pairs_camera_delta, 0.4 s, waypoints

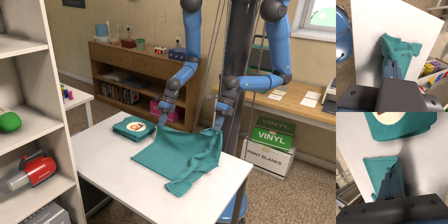R -36 67 1390, -30 95 7, 51 10 85, 4. L 236 79 1236, -29 95 7, -51 -10 -85, 3. Base. Camera 823, 2 -88 -47

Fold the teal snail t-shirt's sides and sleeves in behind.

R: position x=+16 y=+16 z=+41 rotation rx=+5.5 ry=+1.9 rz=-3.3 grip=-4 | L: position x=+22 y=+21 z=+54 rotation rx=+5.5 ry=+1.6 rz=-3.0 grip=-3 | base forward=+0 left=+0 turn_left=+0.0
